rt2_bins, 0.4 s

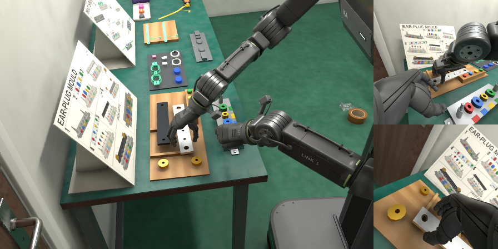R 548 -23 39, -1 5 -100, 99 15 -1, 49, tips 12 10 105, 19 73 105, 3 69 105, -10 69 102, -24 71 92. L 420 33 114, -2 -66 -75, -100 2 1, 18, tips 12 -18 104, 13 -61 106, 5 -36 62, -9 -34 55, -18 -33 50. Base. Camera 494 777 812, 4 -75 -66, -100 1 -7

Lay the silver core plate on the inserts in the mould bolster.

0 133 86 127 129 126 124 110 128 128 128 127 125 128 128 128 128 128 128 128 128 128 128 128 128 128 128 128 128 197 128 128 128 128 128 128 128 128 128 128 128 128 128 128 128 128 128 128
